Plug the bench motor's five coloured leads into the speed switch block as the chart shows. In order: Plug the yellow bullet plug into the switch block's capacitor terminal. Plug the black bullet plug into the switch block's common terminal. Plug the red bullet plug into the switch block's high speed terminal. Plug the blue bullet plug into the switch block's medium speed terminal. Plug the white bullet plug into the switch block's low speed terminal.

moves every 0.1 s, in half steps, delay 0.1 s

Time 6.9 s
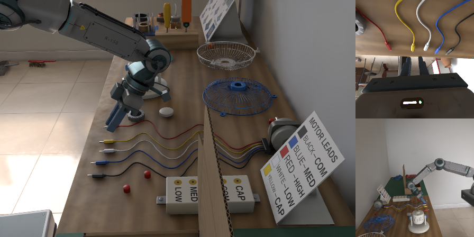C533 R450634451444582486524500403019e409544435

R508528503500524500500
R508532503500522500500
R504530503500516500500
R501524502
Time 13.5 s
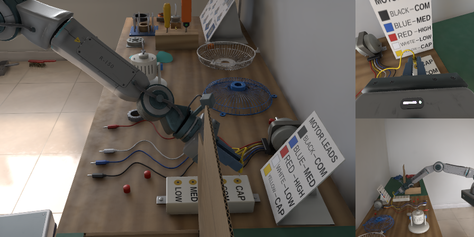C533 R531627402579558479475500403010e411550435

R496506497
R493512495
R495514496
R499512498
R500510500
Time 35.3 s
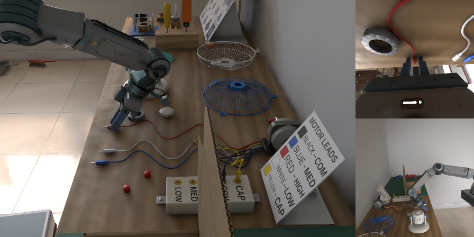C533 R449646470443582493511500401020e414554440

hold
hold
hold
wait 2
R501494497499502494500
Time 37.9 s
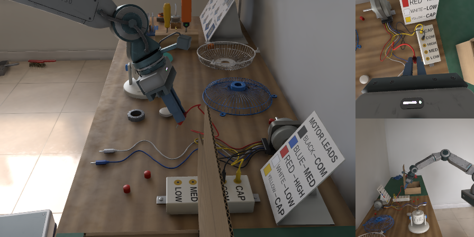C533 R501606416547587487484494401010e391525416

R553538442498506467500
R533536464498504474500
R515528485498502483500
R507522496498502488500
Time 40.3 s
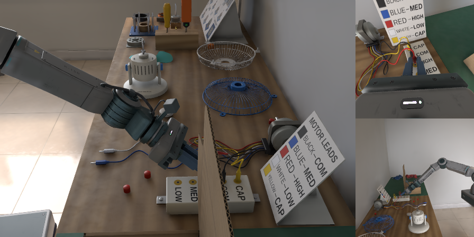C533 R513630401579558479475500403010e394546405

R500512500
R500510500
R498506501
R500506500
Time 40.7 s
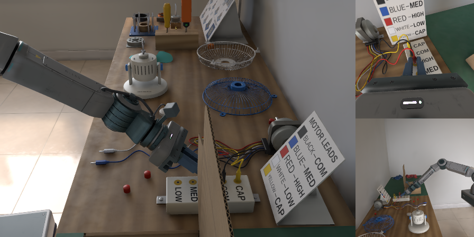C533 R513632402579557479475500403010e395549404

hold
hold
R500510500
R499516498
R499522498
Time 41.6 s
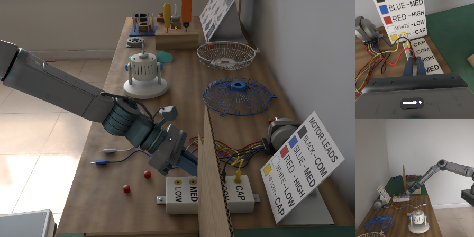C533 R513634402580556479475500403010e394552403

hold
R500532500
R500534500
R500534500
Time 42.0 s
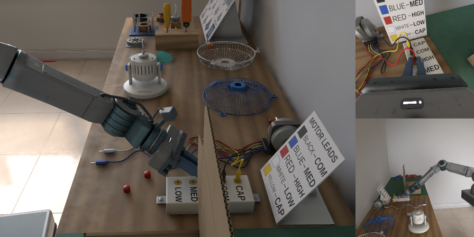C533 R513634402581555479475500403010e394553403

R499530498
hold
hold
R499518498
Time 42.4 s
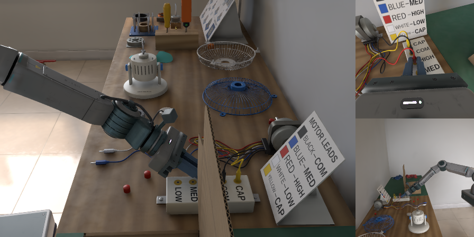C533 R513635402581555479475500403010e394553402

R500506500
R500500500
R500496500
hold
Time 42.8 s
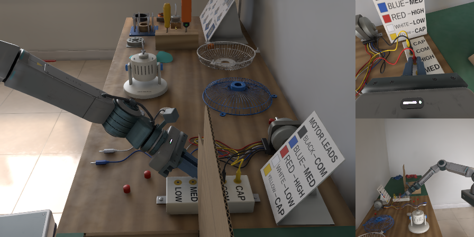C533 R513635401580557479475500403010e395551404

hold
hold
R498496501500500500510
hold
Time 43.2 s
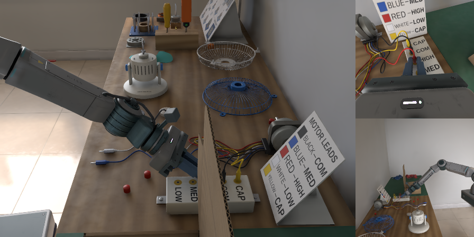C533 R513635401579558479475500403010e395551404

hold
hold
R497500499
R496498500
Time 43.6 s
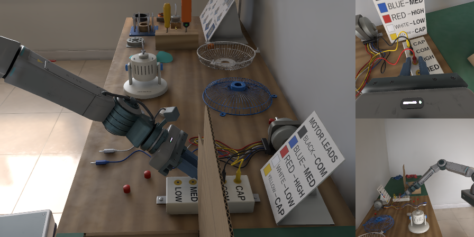C533 R513635401579558479475500403020e395550404

R487490505500498509500
R473482510502496521500
R472476510501496524500
R479484507502498517500
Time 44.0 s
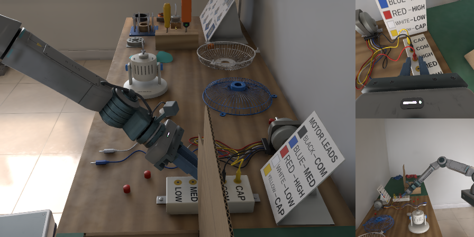C533 R509632403574565481477498403020e395542409

R487490505501500511500
R487504505501498511500
R479524511501498515500
R481516508502498512500e541480621
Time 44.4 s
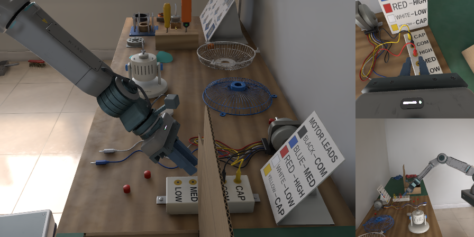C533 R506630404568571483478497402020e399532421

R495476503500500504500e532480630
R499458498498500501500e517484597
R493476499498500505500e508492554
R487492498500500509500
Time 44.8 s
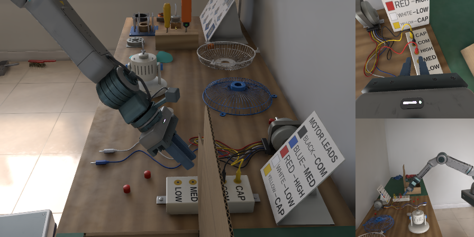C533 R504628405565574484480497402020e405529445

R474492507502498517500
R456484519502496529500
R445480529502494538500
R442484528503494539500
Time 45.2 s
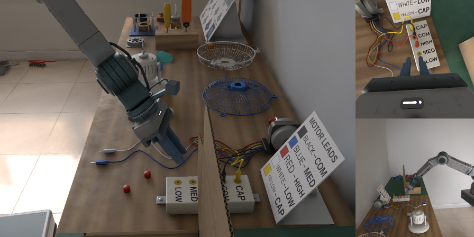C533 R499625407555582486482496402020e406527456

R442492528503494539500
R443500533503494539500
R444504536504494541500
R447506537504494541500
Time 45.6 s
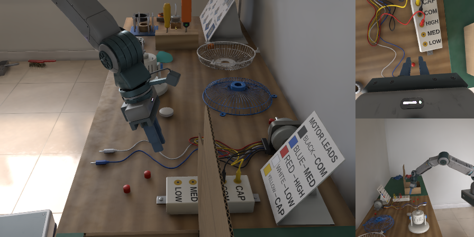C533 R486622414530595490488493401020e406527468

R448508534503494539500
R448508534503494539500
R448510534503492539500
R447514532504492538500
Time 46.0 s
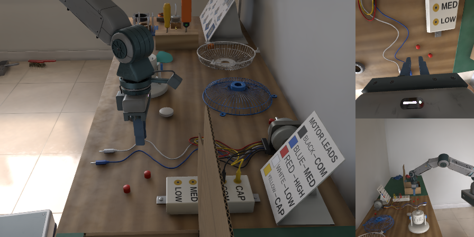C533 R474624422498600493495493400020e408531473

R444518527504494538500
R446520522504494538500
R449524518503494539500e519552510
R448526514503494539500e519558510
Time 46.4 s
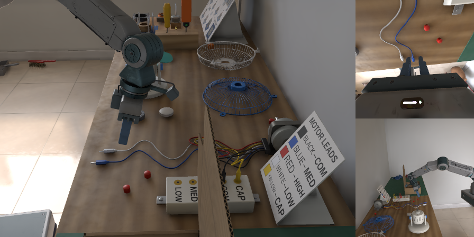C533 R462627428470595495502496400020e410537475

R453528509503494537500e518558504
R456526503504494534500e518562504
R463524499502496526500
R472522499500498513500
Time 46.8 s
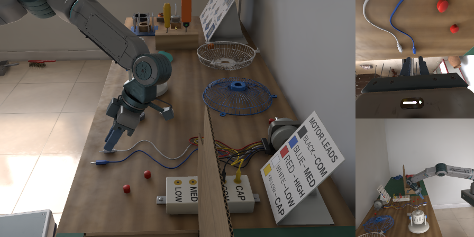C533 R452633430446584495507499400020e414550477

R478516498500500504500
R486512499501500502500
R491508500
hold
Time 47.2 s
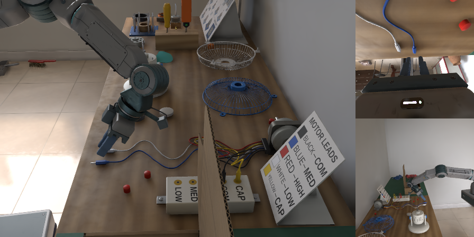C533 R448636429443582495508500400020e415553478

R499500498
hold
hold
hold
R503504501
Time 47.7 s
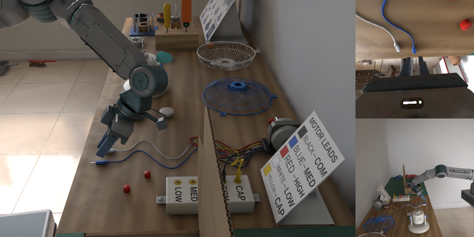C533 R447637429443582496508500400020e415553478

R506512499500502500500
R506522499
R505528497500502500500
R502528499
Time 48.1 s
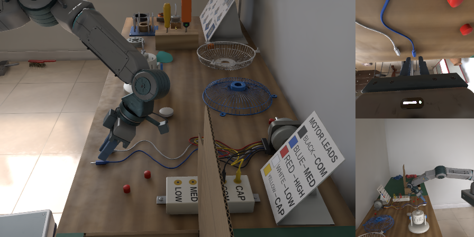C533 R448640429443582496507500400020e415555477

R503522501
R501514502
R500506500
hold
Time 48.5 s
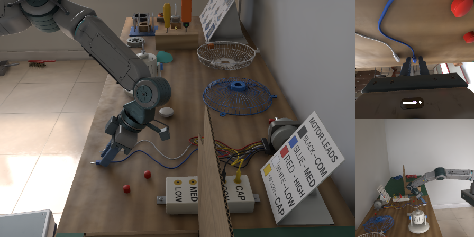C533 R449644429443582496506500400020e416559476

hold
R497502499
R493504499
R491506500
R491506500
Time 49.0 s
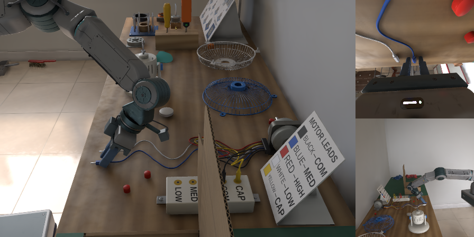C533 R448645429443582496506500400020e416559476

R491506500
R500500500
hold
hold
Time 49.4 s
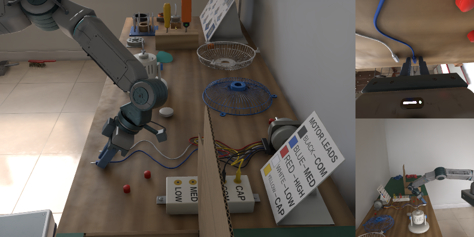C533 R447645429443582496506500400020e416558476

hold
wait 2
R500500500500500500480
R500502500
hold
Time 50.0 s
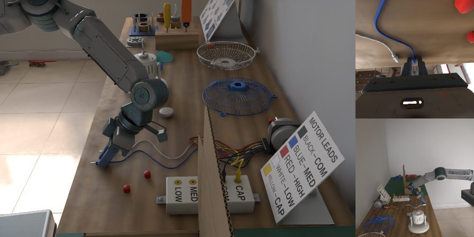C533 R447645429443582496506500400015e416558476

hold
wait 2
R502496499499502494500
R504484498498502488500
R507458496498502479500
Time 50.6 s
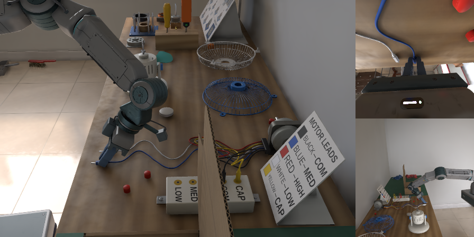C533 R448645429445584496505499400010e416558477

R512432493498504470500
R516412492497506465500
R518402491497506465500
R523400488497506468500
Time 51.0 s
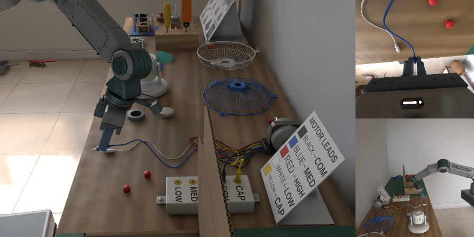C533 R451629427465594496502497400010e410541481

R530402484497506468500
R542410480496504466500
R550420476496504466500
R561434470497506465500
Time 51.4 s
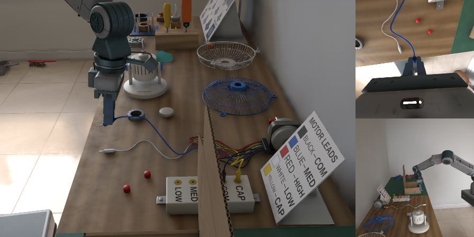C533 R457611424487599495497494400010e402524482

R573446466497506465500
R578462463497506465500
R581476464497504465500
R582486463496504466500
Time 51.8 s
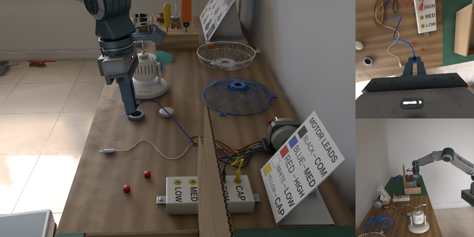C533 R474598416515599492491494401010e400519477

R582494463496506466500
R582504463497506465500
R581516464497504463500
R574532465497504463500
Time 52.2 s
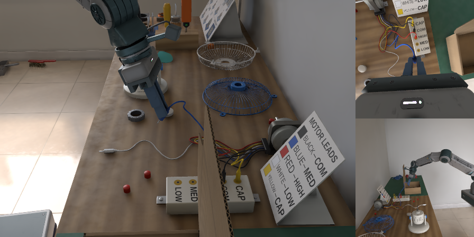C533 R492598408539592489485494401010e403522471

R564548471497506463500
R550566478497506465500
R533574485497504465500e508512460
R514568493498504470500
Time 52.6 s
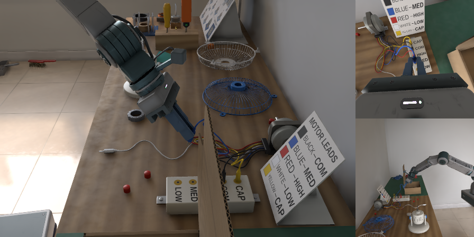C533 R505608402561578485480496402010e406527464

R501556497499504476500
R496550500498504479500
R494550501498504479500
R495548503498504479500
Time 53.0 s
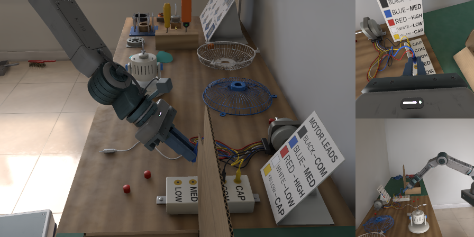C533 R505621401574565482477499403010e407528457

R498532501498502483500
R499520498498502492500
R499512498
R501508502
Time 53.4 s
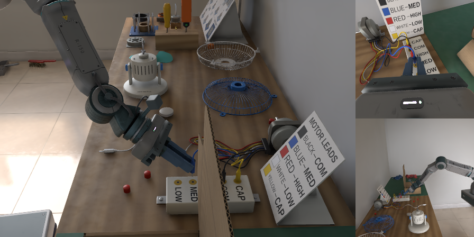C533 R504627401579558479475500403010e411537463

hold
R499502498
R499502498
hold
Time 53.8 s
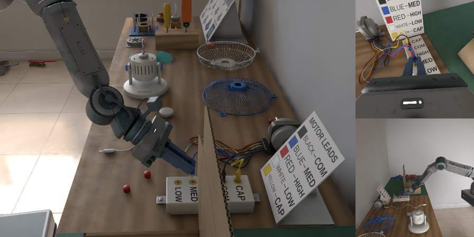C533 R504628401579558479475500403010e411538464

hold
R502506499
R505510497
R503512496
R499512498
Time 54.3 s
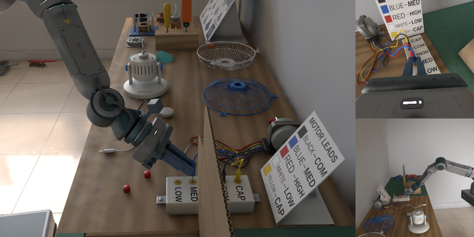C533 R505629401579558479475500403010e412540463

R500512500
R501510502
R500510500
R500512500500500500500
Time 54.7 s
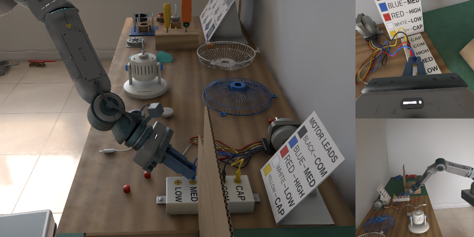C533 R505631401579557479475500403010e413541463

hold
hold
hold
hold
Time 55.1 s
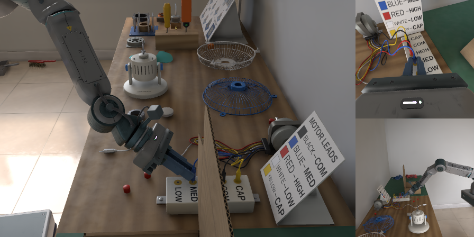C533 R505633401579557479475500403010e413542464

R502510499
R502516499
R502524499
R502532499
